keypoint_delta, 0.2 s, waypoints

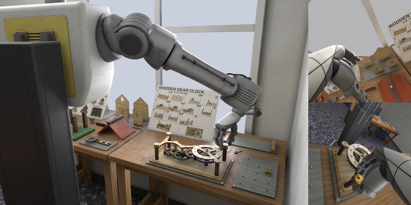R 322 511 1005, 0 100 1, -95 0 -31, 29, tips 15 28 134, 25 73 136, 7 73 135, -11 43 72. L -284 237 1386, 0 100 0, -33 0 -94, 104, tips 9 10 133, 25 -112 135, 6 -113 135, -11 -113 131. Base. Camera 607, -1 29 96, 100 2 0

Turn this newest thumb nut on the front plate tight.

R500498502495500516506500479t500500500i500501500m500500499r500500500 L500500499500499500500499500 B500500500
